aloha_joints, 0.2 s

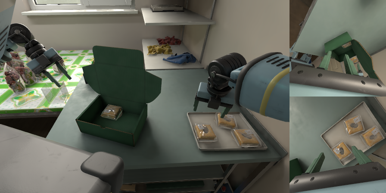R joints 146 52 -118 97 -85 74 -132, 575 -333 122, 26 -3 -97, -11 -99 0, 87. L joints 129 61 -88 95 -54 81 -95, 510 260 190, -1 -57 -82, 75 -54 37, 40. Torso joints 402. Base. Camera 115 -225 503, 76 24 -61, 30 -95 -1
[2.260, 1.058, -1.544, 1.655, -0.944, 1.421, -1.664, 0.36, 2.540, 0.916, -2.051, 1.694, -1.481, 1.288, -2.306, 0.79, 0.402, 0.000, 0.000, 0.000]

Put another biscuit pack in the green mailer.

[2.260, 1.057, -1.545, 1.654, -0.944, 1.422, -1.663, 0.36, 2.486, 0.907, -2.038, 1.516, -1.476, 1.272, -2.445, 0.79, 0.402, 0.000, 0.000, 0.000]
